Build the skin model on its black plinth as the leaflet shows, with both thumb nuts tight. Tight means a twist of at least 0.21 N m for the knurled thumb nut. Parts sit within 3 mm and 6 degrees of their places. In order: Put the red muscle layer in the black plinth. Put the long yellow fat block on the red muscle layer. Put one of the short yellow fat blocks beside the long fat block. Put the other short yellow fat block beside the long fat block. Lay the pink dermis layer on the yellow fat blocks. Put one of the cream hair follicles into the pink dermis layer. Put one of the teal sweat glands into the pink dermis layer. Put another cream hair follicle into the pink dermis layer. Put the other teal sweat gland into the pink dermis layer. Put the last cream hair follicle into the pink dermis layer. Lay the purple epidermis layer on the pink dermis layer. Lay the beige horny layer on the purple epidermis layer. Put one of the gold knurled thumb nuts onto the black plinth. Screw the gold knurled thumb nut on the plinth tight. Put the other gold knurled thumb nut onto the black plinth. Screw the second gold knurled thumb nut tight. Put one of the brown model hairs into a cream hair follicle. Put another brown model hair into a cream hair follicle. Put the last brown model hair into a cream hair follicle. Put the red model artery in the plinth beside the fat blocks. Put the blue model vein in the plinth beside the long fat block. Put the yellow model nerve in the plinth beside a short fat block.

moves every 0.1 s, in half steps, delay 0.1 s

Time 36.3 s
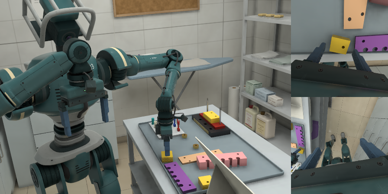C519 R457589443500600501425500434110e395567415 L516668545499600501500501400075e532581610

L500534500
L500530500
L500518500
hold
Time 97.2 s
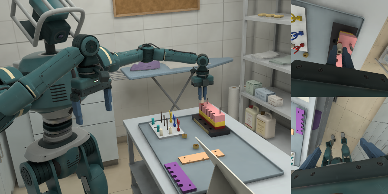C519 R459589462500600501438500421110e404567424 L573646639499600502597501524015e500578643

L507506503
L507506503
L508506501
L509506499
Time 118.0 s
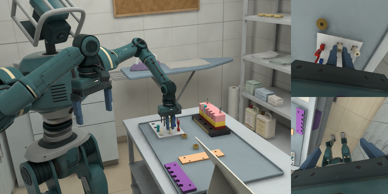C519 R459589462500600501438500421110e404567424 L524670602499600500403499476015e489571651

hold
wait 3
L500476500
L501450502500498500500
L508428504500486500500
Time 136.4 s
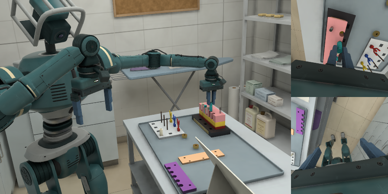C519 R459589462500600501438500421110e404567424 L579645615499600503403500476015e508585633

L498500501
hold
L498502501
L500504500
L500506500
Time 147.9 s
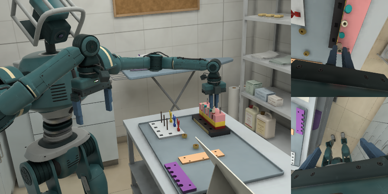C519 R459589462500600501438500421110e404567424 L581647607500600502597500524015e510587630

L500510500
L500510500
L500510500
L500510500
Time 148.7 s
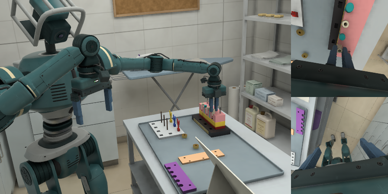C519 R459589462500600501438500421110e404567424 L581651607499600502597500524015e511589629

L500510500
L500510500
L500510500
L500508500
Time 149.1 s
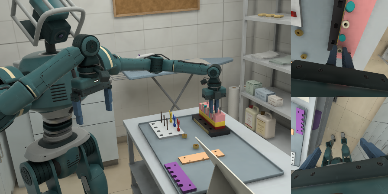C519 R459589462500600501438500421110e404567424 L581653607499600502597500524015e511590628

hold
hold
L500502500500500500515
L500502500500500500509
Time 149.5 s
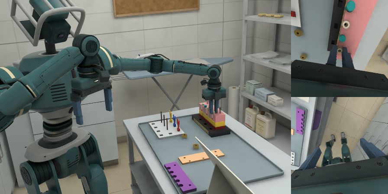C519 R459589462500600501438500421110e404567424 L581654607499600502597500524016e511590628

hold
hold
L500496500
L500478500
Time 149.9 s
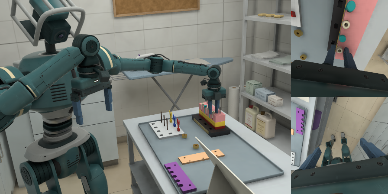C519 R459589462500600501438500421110e404567424 L581654607499600502597500524024e511590628

L500458497
L494442487
L485440472
L467470443
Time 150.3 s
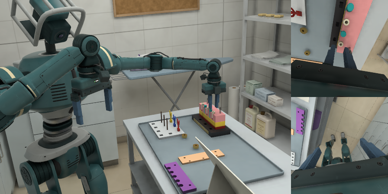C519 R460589462500600501438500421110e404567424 L580644605500600502597500524024e510588629

L454508418
L452528412
L455532419
L465526437
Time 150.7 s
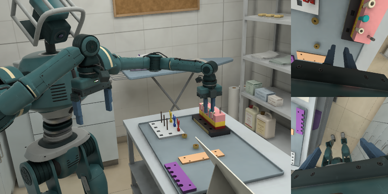C519 R459589462500600501438500421110e404567424 L571646588500600502597500524024e510588630

L477516457
L488508479
hold
hold
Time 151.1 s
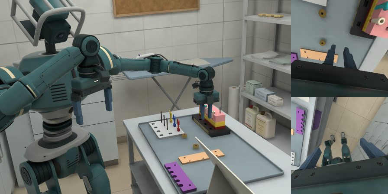C519 R459589462500600501438500421110e404567424 L567649580500600502597500524024e510590629

hold
B499502499
B498509496
B496517492
B495524489
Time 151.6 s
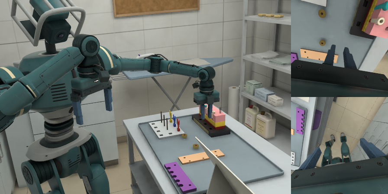C519 R459589463500600501438501422110e404567426 L567648581500600502597500523024e511590629

B494527488
B494525489
B496518492
B498509496
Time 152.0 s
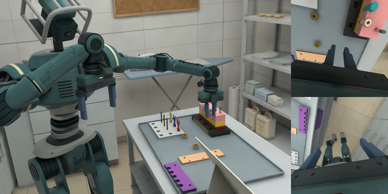C519 R462589472500600501435500424110e404567435 L573649586499600502598500520024e519590636

hold
hold
hold
hold
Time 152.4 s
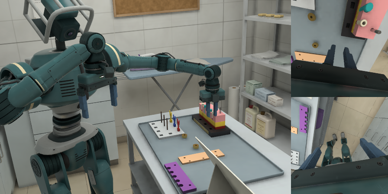C519 R462589473500600501435500424110e405567438 L574649586500600502598500519024e520590637

hold
hold
L492504489500514500500
L483508473500530500500
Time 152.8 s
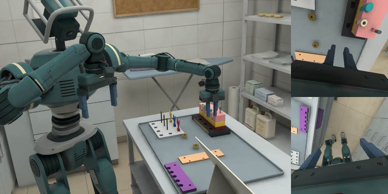C519 R462589473500600501435500424110e405567437 L574649586500600502598500519024e520590637

L473512455500548500500
L467516443500562500500
L462518436500570500500
L460520433499574498500
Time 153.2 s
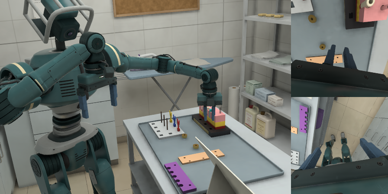C519 R462589473500600501435500424110e405567437 L569651578500600502599500486024e521592634

L460520433499576498500
L457520430498576501500
L459518431498574501500
L459518431500576500500e513514459
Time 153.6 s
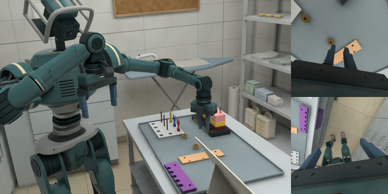C519 R462589473500600501435500424110e405567437 L560656563501600501576500435024e523597628

L459520431500578500500
L459518431500576500500
L457520432500576500500
L457518432498576501500
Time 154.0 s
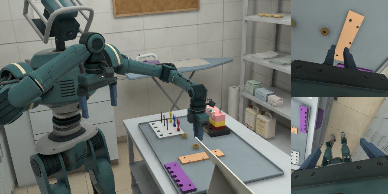C519 R462589473500600501435500424110e405567437 L551660548501600500528500404024e526601619

L457520432498574501500
L460520433500574500500
L459520431500576500500
L460518433500574500500e502508440
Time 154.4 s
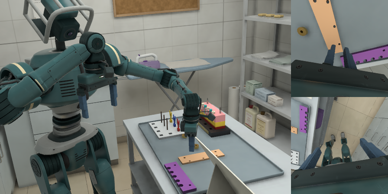C519 R462589473500600501435500424110e405567437 L541664533500600499471500404024e527605607

L457518432500576500500e501504436
L459518436501574502500
L460518437500572500500
L464516442500566500500
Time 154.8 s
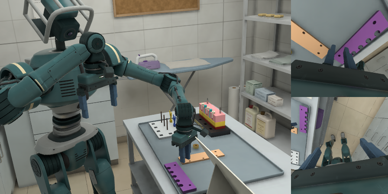C519 R462589473500600501435500424110e405567437 L532668519499600500424500435024e527607593

L473512455500550500500
L481508470500532500500
L491504487500516500500
hold
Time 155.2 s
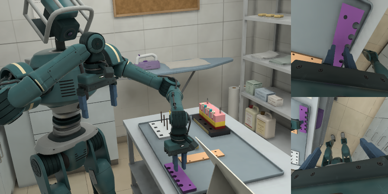C519 R462589473500600501435500424110e405567437 L526671509499600501405500468024e525608583

hold
hold
Le506486498
Le514466495
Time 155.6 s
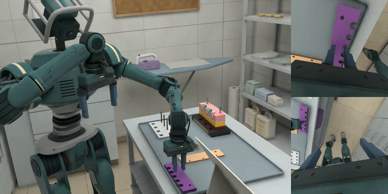C519 R462589473500600501435500424110e405567437 L526671508499600500404499470024e525608583

L502500499e517454493
Le515452490
Le512452489
Le511450487
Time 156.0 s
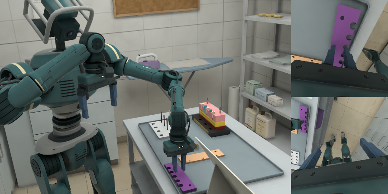C519 R462589473500600501435500424110e405567437 L526671508499600501405500470024e528599581

Le508450484
L499498498e506450484
Le503452483
Le501454480
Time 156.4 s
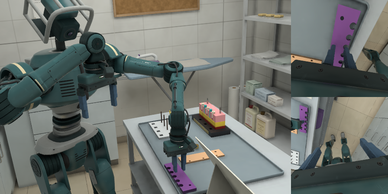C519 R462589473500600501435500424110e405567437 L526671508499600501405499470024e529588578

hold
Le499486496
L501500502
hold
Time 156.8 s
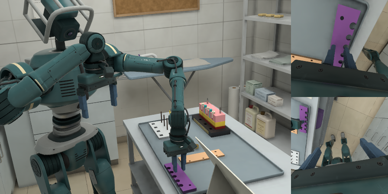C519 R462589473500600501435500424110e405567437 L526671508499600501405499470024e530582575

hold
L500514500499502498500
L498528501497504500500
L497530500
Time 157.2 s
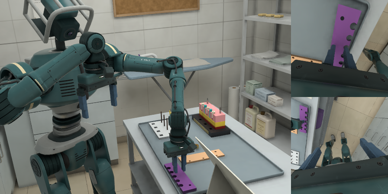C519 R462589473500600501435500424110e405567437 L526673508500600500404500471024e529582575

L500520500
L498516501
L500516500
L500516500
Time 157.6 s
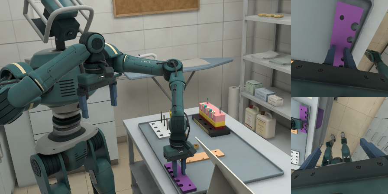C519 R462589473500600501435500424110e405566437 L526677509499600499404499472024e529585574

L502518499
L509518499
L516518498
L525518497
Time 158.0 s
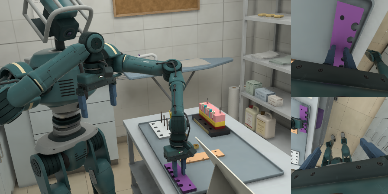C519 R461589473500600500435500424110e404567437 L526677509499600500404499472023e529586574

L529514496
L511502505
L504488509500500500540
L497474517500500500540e508476519
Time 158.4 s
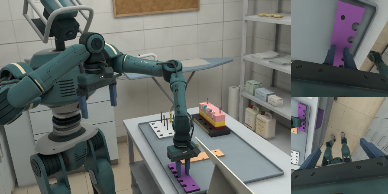C519 R462589473500600501435500424110e404567437 L530677508499600500404499472025e529586574

L489470523500500500537e510472527
L491482519e507486520
Le502494506
L500500500
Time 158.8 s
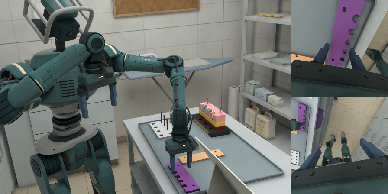C519 R462589473500600501435500424110e405567438 L528672512499600500404499472061e530582578

hold
hold
hold
L499516498
L498532497500502500497
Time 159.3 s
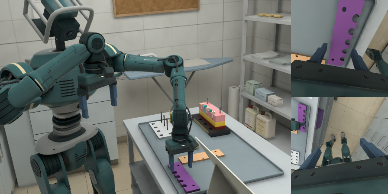C519 R462589473500600501435500424110e405567437 L528672512499600500404499472067e530582578

L499536498
L499530498
L499518498
L500506500
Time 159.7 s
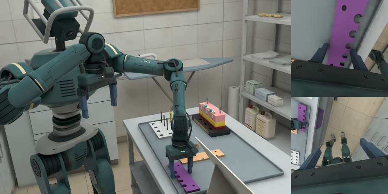C519 R462589473500600501435500424110e405567437 L528679512499600500404499473064e530586576

hold
L500500500500500500483
hold
L500500500
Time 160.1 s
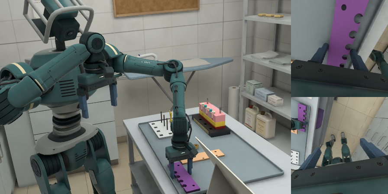C519 R462589473500600501435500424110e405567437 L528680511499600500404499473060e529586576

hold
hold
hold
L500500500500500500490
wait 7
L502476503
L505452511
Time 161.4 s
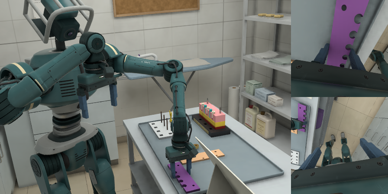C519 R462589473500600501435500424110e405567437 L528680511499600500404499473055e529586576

L516436530e513458540
L531436557e515454563
L547444584e515460590
L557458601e507474606
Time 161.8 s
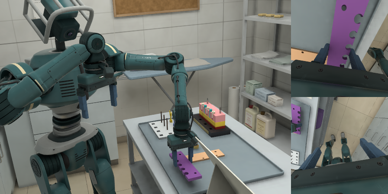C519 R462589473500600501435500424110e405567437 L531667518500600500404500473055e532578585

L563464612500502500500e499478609
L563464612
L562462611
L559464608
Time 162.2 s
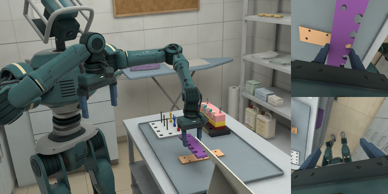C519 R462589473500600501435500424110e405567437 L545659541499600499404499474055e532573609

L563464610
L562464611e470496578
L560464609502502499500e470496565
L562462611e470500558
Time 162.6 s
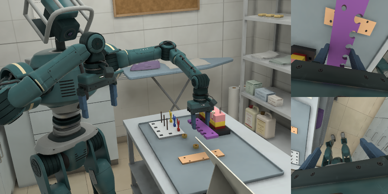C519 R462589473500600501435500424110e405567437 L556652562499600499404499474055e526572629

L562464611e472502550
L562466611
L563470612
L562478611500502500500
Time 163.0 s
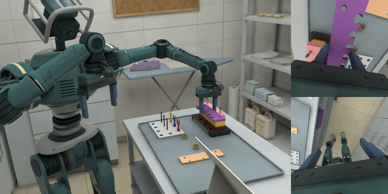C519 R462589473500600501435500424110e405567437 L572643589500600500403500475055e519573641

L563488612
L563496612
L562500608
L556502595
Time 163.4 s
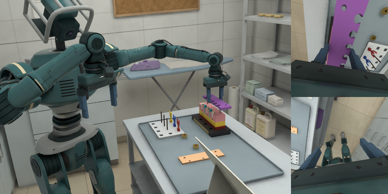C519 R462589473500600501435500424110e404567437 L585640614499600499403499475055e517574643

L543502570
L530502545
L516500523
hold
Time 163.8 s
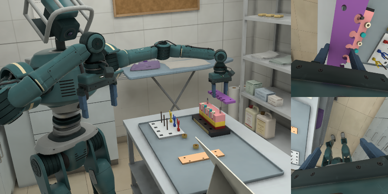C519 R462589473500600501435500424110e404567437 L595640631499600500403499475055e521575638

hold
L500500500
L497500500
L479500495498502501500
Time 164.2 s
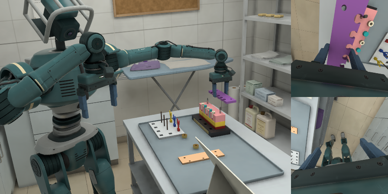C519 R462589473500600501435500424110e405567437 L595640631499600500403500475055e522575638

L460500489497502502500
L445502485493500505500
L441504483492500506500
L457508489
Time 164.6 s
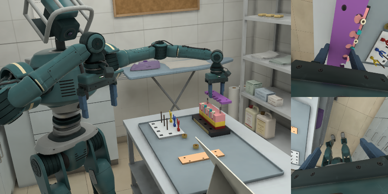C519 R462589473500600501435500424110e405567437 L588641629498600498403497476055e516575645

L475514493
L490510497498500501500
L497504500
hold
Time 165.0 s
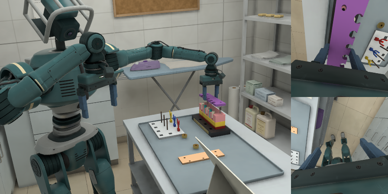C519 R462589473500600501435500424110e405567437 L581643628496600496403495476055e512576650

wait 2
L500502500
L500506500
L500508500
L500508500
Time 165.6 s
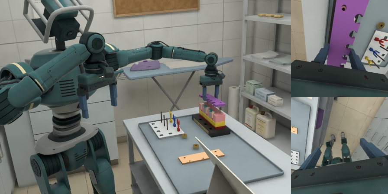C519 R462589473500600501435500424110e405567437 L581643628496600495403495476055e512576650

L500508500
L500508500
L500508500499500498500
L501508502
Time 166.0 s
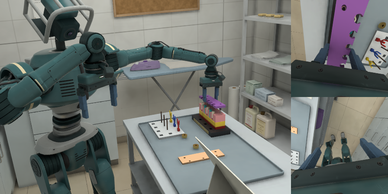C519 R462589473500600501435500424110e405567437 L581646628496600495403495476055e512576650

L501508502
L502508503
L502510503
L502510503
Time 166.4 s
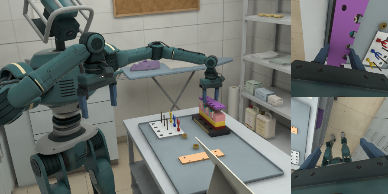C519 R462589473500600501435500424110e404567437 L581647628496600495403495476055e512577650

L502510503
L502510503502502499500
L502508503505502497500
L502506503507500495500
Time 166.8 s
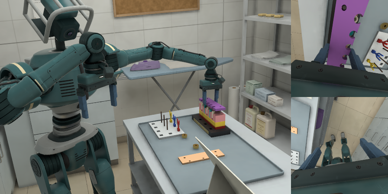C519 R462589473500600501435500424110e404567437 L581649627496600495403495477055e513577649

L502504503507500495500
L501504502507500495500
L501506502
L501508502502500499500
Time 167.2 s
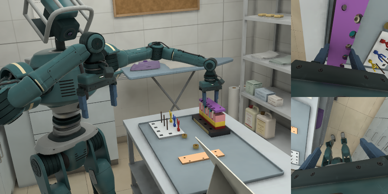C519 R462589473500600501435500424110e405567437 L581650628500600500403500476055e512577650

L501508502
L501508502
L501510502
L501510502
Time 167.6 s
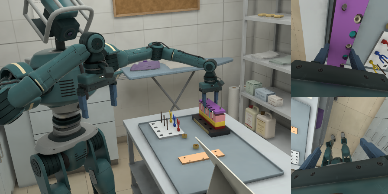C519 R462589473500600501435500424110e405567437 L581652628500600500403500476055e512577650

L501510502
L501508502
hold
L501502502
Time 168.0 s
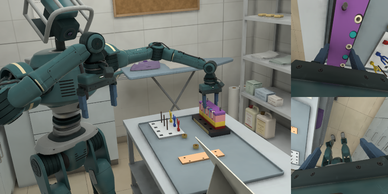C519 R462589473500600501435500424110e405567437 L581654628500600500403500476055e513577649

hold
hold
L501502502500500500514
L501502502500500500512
hold
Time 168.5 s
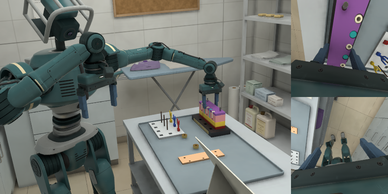C519 R462589473500600501435500424110e405567437 L581654628500600500403500476062e513577649

hold
L499486498
L498464494
L491450477500492500500
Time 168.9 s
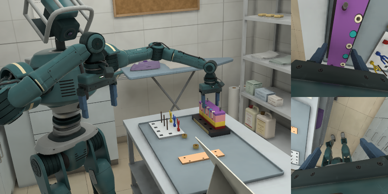C519 R462589473500600501435500424110e405567437 L581653628500600500403500476066e513577649

L482448451500476500500
L474456423500458500508
L467474398501442502500
L461496383501434502500
